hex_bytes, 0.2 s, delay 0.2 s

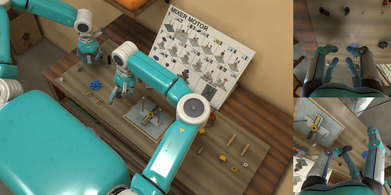R -32 878 596, 0 100 0, -69 0 73, 2, tips 0 -7 123, 78 0 121, 0 8 123, -76 0 121. L -194 914 785, 0 100 0, 100 0 9, 32, tips 0 23 123, 22 0 123, 0 -22 123, -23 0 123. Base. Camera 1034, 5 84 54, 100 -6 0

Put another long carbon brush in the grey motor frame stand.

7C36038607FC7FA788FFF800800800800800800800800800800800800800800800800800800BFA800800800800800800800800800800800800800800800
